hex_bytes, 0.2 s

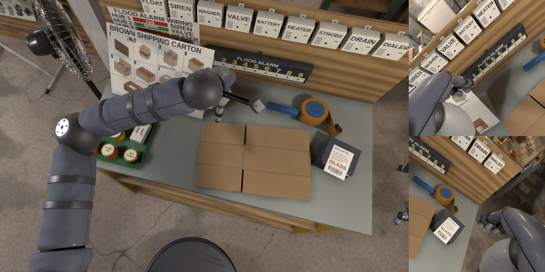R 421 568 94, 0 100 0, 34 0 94, 96, tips 15 -12 123, 21 106 124, 4 106 125, -13 107 122, -28 104 102. L 44 598 345, 0 100 0, -34 0 -94, 96, tips 22 9 124, 21 -108 123, 4 -107 125, -13 -107 122, -28 -104 102. Base. Camera 992, -1 93 37, 100 1 0

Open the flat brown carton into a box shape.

80080080080080080000080080080080080080080080080080080080080080080080080080080080080053F9B150A6B182F6DC7298006A97787DF70D78B7B37877A0800800800
